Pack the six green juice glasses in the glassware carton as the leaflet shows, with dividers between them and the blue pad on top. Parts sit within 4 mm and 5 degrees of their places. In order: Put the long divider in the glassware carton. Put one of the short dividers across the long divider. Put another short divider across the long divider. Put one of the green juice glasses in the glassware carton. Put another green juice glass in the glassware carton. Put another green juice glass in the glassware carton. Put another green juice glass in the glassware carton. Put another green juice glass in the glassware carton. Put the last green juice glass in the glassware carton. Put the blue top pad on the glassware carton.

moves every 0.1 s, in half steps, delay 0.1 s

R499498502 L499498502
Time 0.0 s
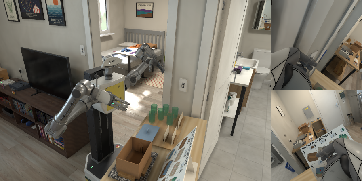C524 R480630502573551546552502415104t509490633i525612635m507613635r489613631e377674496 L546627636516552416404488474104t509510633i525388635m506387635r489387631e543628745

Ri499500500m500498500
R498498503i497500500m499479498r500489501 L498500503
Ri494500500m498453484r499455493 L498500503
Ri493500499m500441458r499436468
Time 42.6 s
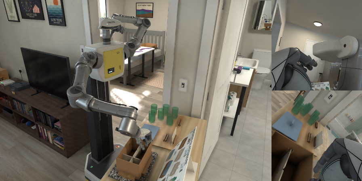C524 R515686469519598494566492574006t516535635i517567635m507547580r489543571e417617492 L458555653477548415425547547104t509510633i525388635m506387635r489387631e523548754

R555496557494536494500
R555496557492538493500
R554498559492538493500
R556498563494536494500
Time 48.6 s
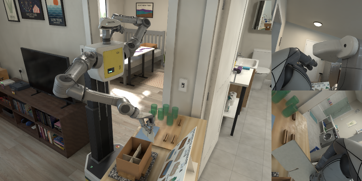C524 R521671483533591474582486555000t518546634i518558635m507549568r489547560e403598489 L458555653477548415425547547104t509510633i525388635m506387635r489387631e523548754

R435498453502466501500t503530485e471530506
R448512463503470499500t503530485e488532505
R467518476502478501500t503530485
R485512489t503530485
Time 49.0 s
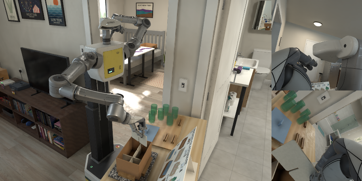C524 R508671473539590482568486572000t518546634i518558635m507549568r489547560e396602490 L458555653477548415425547547104t509510633i525388635m506387635r489387631e523548753

R498502499502496501500t503530485
R500498504t503530485
Rt502530485
Rt502530485
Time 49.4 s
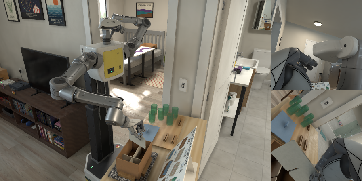C524 R507673472539591485563485576000t518546634i518558635m507549568r489547560e397604490 L458555653477548415425546547104t509510633i525388635m506387635r489387631e523548753

Rt502530485
Rt502530485
Rt502530485
Rt502530485
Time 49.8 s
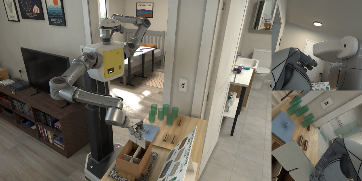C524 R507673472539591485564485576000t518546634i518558635m507549568r489547560e397604490 L458555653477548415425547547104t509510633i525388635m506387635r489387631e523548753

Rt502530485
Rt502530485
Rt502530485
R502502501498500503500t502529485
R504508498497500505500t502529485
R504518498497500505500t502529485
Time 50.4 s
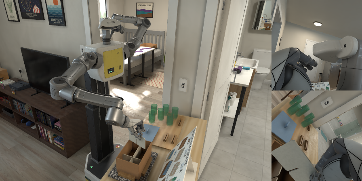C524 R507674472538591484564486576000t518546634i518558635m507549568r489547560e398604490 L458555653477548415425547547104t509510633i525388635m506387635r489387631e523548753

R503528499t502529485
R501528503500494500500t502529485
R501518505500484500500t502529485
R501510505500476500500t502529485
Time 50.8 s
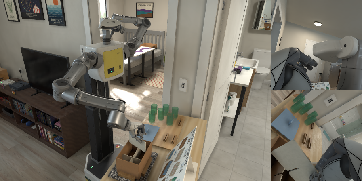C524 R508679471536592484563488577000t518546634i518558635m507549568r489547560e400607490 L458555653477548415425547547104t509510633i525388635m506387635r489387631e523548753

R503506506500470500500t502529485
R503504506500466500500t502529485
R504502509500466500500t502529485
R503500506499476502500t502529486
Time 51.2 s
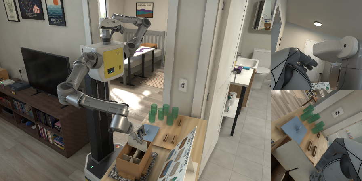C524 R508681472539592493544488589000t518546634i518558635m507549568r489547560e407612490 L458555653477548415425547547104t509510633i525388635m506387635r489387631e523548753

R501498505499490502500t502529486i506471484
Rt501529486
Rt501529485
R497498501t502530485
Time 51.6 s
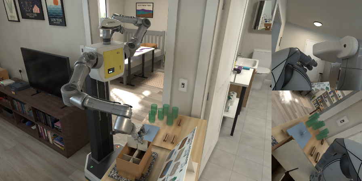C524 R509682473539592497534489593000t518546634i518558635m507549568r489547560e411613491 L458555653477548415425546547104t509510633i525388635m506387635r489387631e523548754

R498500499t502530485e511496497
R500502500503498499500t502529485
R500508500t502529485
R499516502t501529485
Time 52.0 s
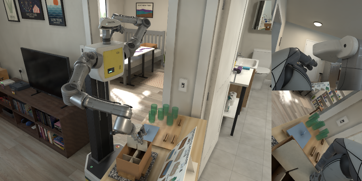C524 R509682473540592498534488593000t518546634i518558635m507549568r489547560e412613491 L458555653477548415425547547104t509510633i525388635m506387635r489387631e523548754

R499526502t501529486
R497534501t501529486
R499534502t501529486
R501530503t501529486
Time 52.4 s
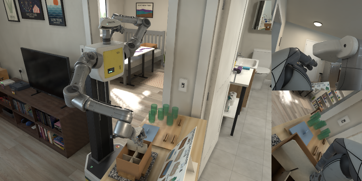C524 R509687473540592498534487593000t518546634i518558635m507549568r489547560e414617491 L458555653477548415425547547104t509510633i525388635m506387635r489387631e523548754

R499526502t501530485
R498524503t501530485
R498526503t501530485
R499530502t501529485
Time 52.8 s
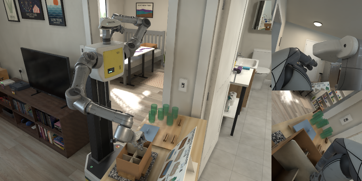C524 R509695473540592498534487593000t518546634i518558635m507549568r489547560e416621493 L458555653477548415425547547104t509510633i525388635m506387635r489387631e523548754

R499532502t501529485e516512505
R499530502t501529486
R499516502t501529486
R498504503t501529486
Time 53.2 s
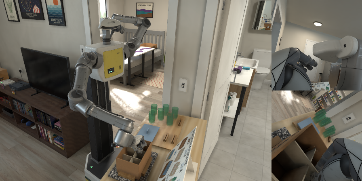C524 R509702473540592498534487593000t518546634i518558635m507549568r489547560e418624494 L458555653477548415425547547104t509510633i525388635m506387635r489387631e523548754

Rt501529486
Rt501529486
Rt501527487i505474486
Rt500512495i502488495
R499500502t500499500i499500500
Ri500501500
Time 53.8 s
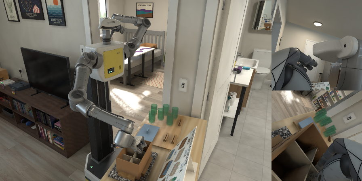C524 R509702473540592498534487593000t518545634i518558635m507549568r489547560e418624494 L458555654477548415425547547104t509510633i525388635m506387635r489387631e523548753

hold
Rt500499500i500501500
R499498502i500501500
Rt499493500i499506500m500500502r500499502
Rt499491500i499508500r500498505
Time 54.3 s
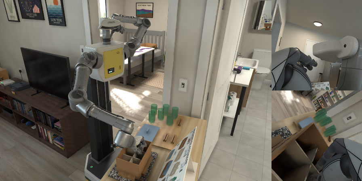C524 R509702473540592498534487593000t517543634i518561635m507549567r489547560e418624494 L458555653477548415425547547104t509510633i525388635m506387635r489387631e523548753

Rt499493500i499506500m500498507r500497507
Ri499502500m500497507r500498507
R499480502i500499500m500499508r500499506
R499458502
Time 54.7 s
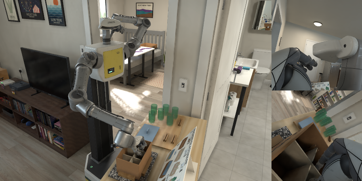C524 R509702473540592498534487593006t516535634i517568635m507547573r489544567e418624494 L458555653477548415425547547104t509510633i525388635m506387635r489387631e523548753

R498442503m500501504
R499438509r500500501
R505444531500498500500m500500502
R512456563497496501500e479468492
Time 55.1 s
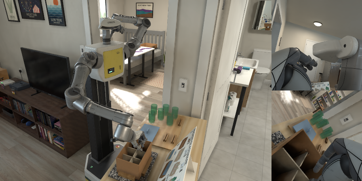C524 R509692474540592498534488593006t516535634i517567635m507547579r489543571e414619492 L458555653477548415425547547104t509510633i525388635m506387635r489387631e523548753

R518468589497496501500e481472493
R521476603497496501500e486482496
R523484608498496499500e495486497
R522488610498494499500
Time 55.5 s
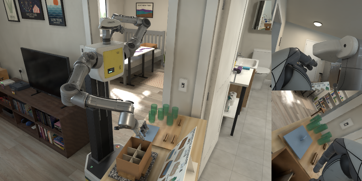C524 R513684491539592496531491594006t516535634i517567635m507547580r489543571e410613490 L458555653477548415425547547104t509510633i525388635m506387635r489387631e523548754

R520492609498494499500
R522492610498494499500
R522494610
R522496610497496501500e537502500
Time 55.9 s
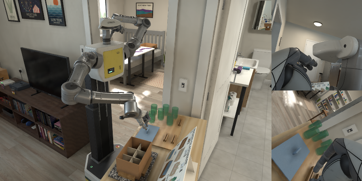C524 R518682515539592496528493596006t516535634i517567635m507547580r489543571e412611490 L458555653477548415425547547104t509510633i525388635m506387635r489387631e523548753

R522498610497494501500e543504502
R522498610498494499500
R521500607498496499500
R520500609498496499500
